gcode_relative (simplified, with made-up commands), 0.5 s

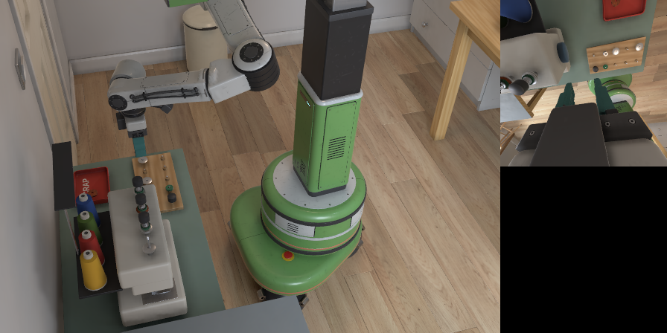R 577 203 1018, 0 0 -100, -8 -100 0, 40. Base. Camera 709 1486 2128, -24 -69 -69, -94 33 0

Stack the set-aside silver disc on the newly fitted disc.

G91 G1 X-11.0 Y-73.5 Z-89.6
